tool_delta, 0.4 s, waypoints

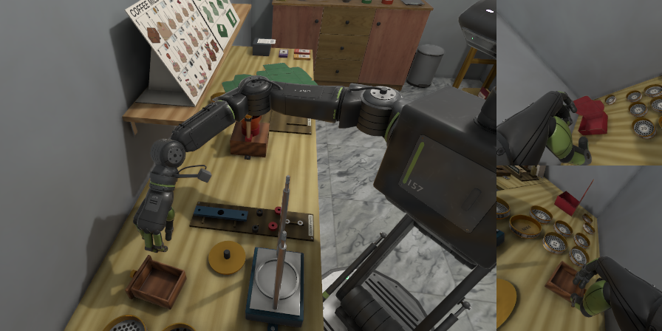R -208 637 438, 0 100 -5, -32 -5 -95, 16, tips 15 32 123, 24 63 125, 6 63 124, -10 40 65, -21 39 59. L 176 337 31, -39 91 -13, 87 42 28, 33, tips 15 -14 108, 16 -79 110, 6 -44 74, -10 -40 66, -22 -39 60. Base. Camera 760, 0 66 75, 100 0 0

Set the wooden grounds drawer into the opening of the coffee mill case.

R470515564499500500505t500496501i500501501m500502501r500500501l500500501 L500500500500500500499t500500500i500500500m500500500r500500500l500500500 B500500500
